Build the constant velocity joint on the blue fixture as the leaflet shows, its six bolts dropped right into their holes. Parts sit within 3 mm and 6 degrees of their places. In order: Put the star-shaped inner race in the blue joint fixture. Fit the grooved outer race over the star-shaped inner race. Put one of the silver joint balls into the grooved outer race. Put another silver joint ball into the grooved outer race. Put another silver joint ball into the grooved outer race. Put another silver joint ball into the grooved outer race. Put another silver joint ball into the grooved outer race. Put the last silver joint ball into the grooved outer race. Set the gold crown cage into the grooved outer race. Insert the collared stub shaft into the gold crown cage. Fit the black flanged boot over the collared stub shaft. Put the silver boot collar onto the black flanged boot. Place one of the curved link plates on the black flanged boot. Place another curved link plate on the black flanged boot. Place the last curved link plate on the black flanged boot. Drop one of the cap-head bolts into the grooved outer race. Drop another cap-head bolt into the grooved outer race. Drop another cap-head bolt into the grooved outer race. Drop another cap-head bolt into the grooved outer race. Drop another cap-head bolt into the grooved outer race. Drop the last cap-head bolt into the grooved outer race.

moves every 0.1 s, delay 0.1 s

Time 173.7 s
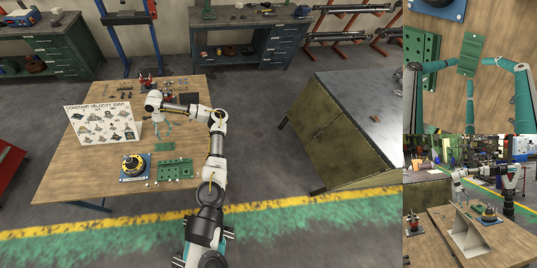C557 R435720398496598479520522595055t500466700i529517700m471517700e523656374 E424556

R527523564501506500500
R526523564501506500500
R526523564501507500500
R526523562501507500500e472504503
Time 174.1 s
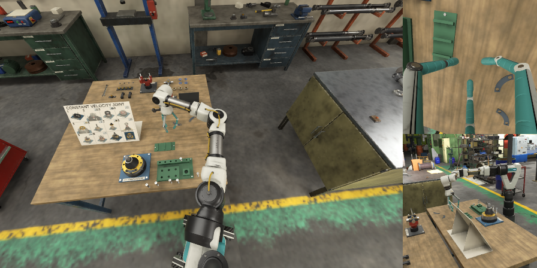C557 R444728419494598479527522594055t500466700i529517700m471517700e520657375 E424556

R525524558501507500500e466505502
R520523546502505500500e466505502
R514521532
R508514517502502499500
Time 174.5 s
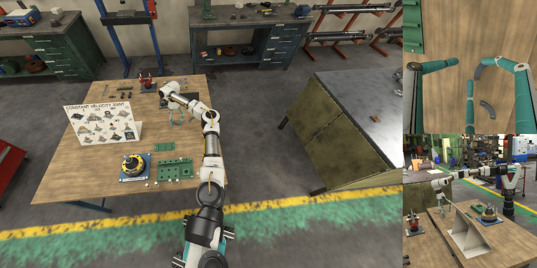C557 R450736435493598479533522592055t500466700i529517700m471517700e511658375 E424556

hold
hold
hold
hold
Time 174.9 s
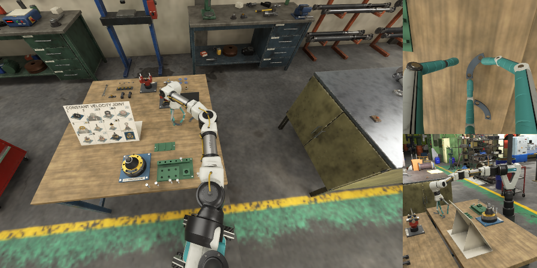C557 R451738438493598480534521592055t500466700i529517700m471517700e509659375 E424556

hold
R500500496
R500502495500499501500
R500503494
R500503494
